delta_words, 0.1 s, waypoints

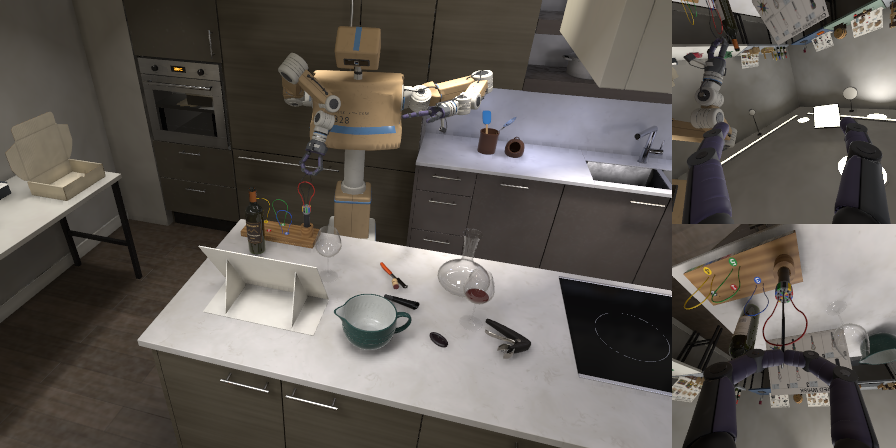R -100 878 1764, -27 86 -44, 84 -2 -55, 0, tips 0 -7 130, 0 5 131. L 328 631 1780, -86 7 -51, 48 -20 -85, 126, tips 0 75 146, 0 -74 147. Base. Camera 1190, 1 53 85, 100 -2 0

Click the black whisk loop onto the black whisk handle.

R right 1 down 4 near 1t500506496i500489493 L left 1 B500500500
